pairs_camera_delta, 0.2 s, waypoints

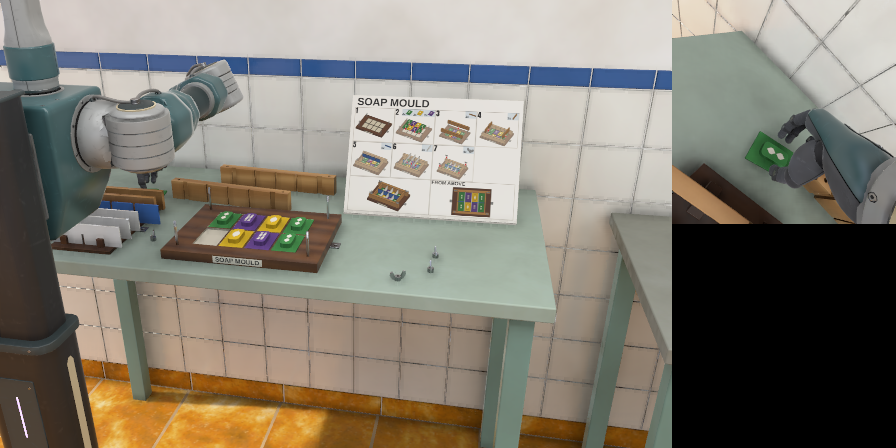R -504 -111 1770, 0 91 41, 4 -41 91, 43, tips 14 17 125, 24 76 125, 6 76 125, -10 40 66, -22 39 59. Base. Camera 669, -1 -91 -42

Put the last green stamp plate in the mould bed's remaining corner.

position x=+1 y=+14 z=+7 rotation rx=-0.3 ry=+0.2 rz=+0.1 grip=-4 thumb thumb_x=+1 thumb_y=+3 thumb_z=+0 index index_x=+0 index_y=-3 index_z=+0 middle middle_x=+0 middle_y=-3 middle_z=+0 little little_x=+0 little_y=+0 little_z=+0 | base forward=+0 left=+1 turn_left=+0.0
